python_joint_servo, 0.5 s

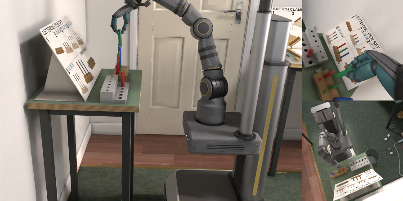R joints 64 17 67 56 0 83 -27, 482 -52 216, 1 0 -100, 92 40 1, 7, tips 13 30 104, 17 52 105, 4 49 105. Torso joints 266. Base. Camera 371 1404 472, -2 -93 -37, -100 1 4
arm.servo_j([1.120, 0.302, 1.167, 0.973, 0.000, 1.448, -0.463])
arm.gripper.move(0.007)
arm.move_thumb(0.013, 0.030, 0.104)
arm.move_index(0.017, 0.052, 0.105)
arm.move_middle(0.004, 0.049, 0.105)
torso.move(0.266)
base.move(0.000, 0.000, 0.000)

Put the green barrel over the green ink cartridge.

arm.servo_j([1.063, 0.405, 1.122, 0.874, -0.058, 1.494, -0.522])
arm.gripper.move(0.000)
arm.move_thumb(0.013, 0.039, 0.101)
arm.move_index(0.017, 0.046, 0.103)
arm.move_middle(0.004, 0.046, 0.104)
